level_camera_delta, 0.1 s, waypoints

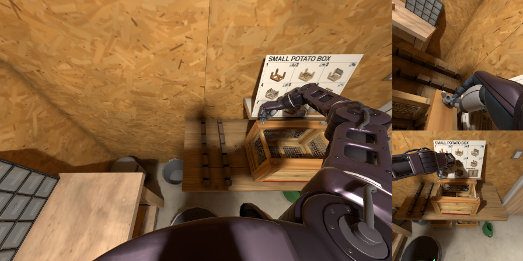R 343 510 438, -7 100 -6, -92 -4 38, 0, tips 12 35 104, 14 47 105, 5 38 53, -8 35 48, -18 34 44. Base. Head -11 54. Camera 754, 0 81 58, 100 0 0

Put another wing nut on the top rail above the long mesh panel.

R500500500500500499512t500481502i500521502m500505530r500500502l500500500 B500501500
